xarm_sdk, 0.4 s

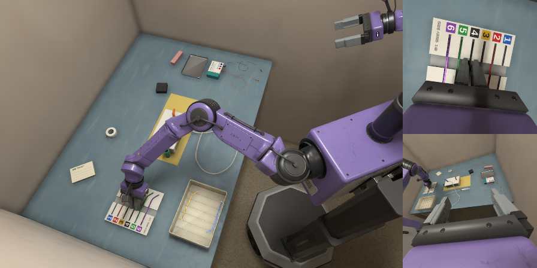R 418 -122 1236, 48 76 -43, 82 -57 -11, 94. L 238 751 824, -36 31 -88, 64 77 0, 12. Base. Camera -131 550 1894, 47 -13 -87, -35 -94 -5
right.set_servo_cartesian([418.4, -121.6, 1235.5, -166.3, -63.4, 42.8])
right.set_gripper_position(850)
left.set_servo_cartesian([237.8, 751.0, 823.6, 179.8, -28.4, 140.2])
left.set_gripper_position(107)
base.move(0.0, 0.0, 0.0)

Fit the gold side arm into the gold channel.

right.set_servo_cartesian([418.5, -121.6, 1235.5, -166.3, -63.4, 42.8])
left.set_servo_cartesian([237.5, 750.8, 832.4, 179.8, -28.4, 140.2])
left.set_gripper_position(89)
